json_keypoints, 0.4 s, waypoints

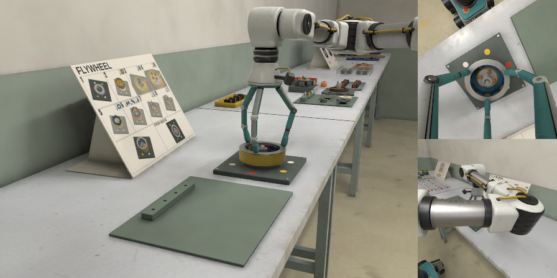R 511 -109 61, 0 0 -100, 87 50 0, 94, tips 0 -53 200, 46 27 200, -46 27 200. Base. Camera 209 900 356, 39 -88 -26, -91 -41 0
{"arm": {"points": [510.6, -109.6, 181.2, 461.6, -137.6, 60.9, 560.3, -80.6, 61.4], "thumb": [0.0, -53.4, 200.1], "index": [46.1, 26.7, 200.1], "middle": [-46.3, 27.1, 199.8]}, "base": [0.0, 0.0, 0.000]}

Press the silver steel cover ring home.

{"arm": {"points": [511.2, -108.4, 185.6, 458.2, -139.6, 65.7, 564.2, -78.3, 65.4], "thumb": [0.0, -54.1, 199.6], "index": [52.1, 33.0, 201.3], "middle": [-47.5, 30.3, 200.7]}, "base": [0.2, -0.2, 0.000]}
